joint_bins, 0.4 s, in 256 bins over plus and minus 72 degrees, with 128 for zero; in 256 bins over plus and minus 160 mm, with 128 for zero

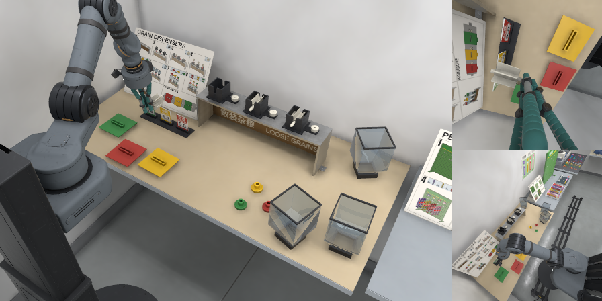R joints -26 6 48 106 -15 21 55, 587 201 156, 14 0 -99, -50 -86 -7, 11. Torso joints 861. Base. Camera -336 -767 1164, 61 40 -69, 54 -84 -1

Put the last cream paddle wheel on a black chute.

143 126 123 112 131 152 100 0 128 128 128 128
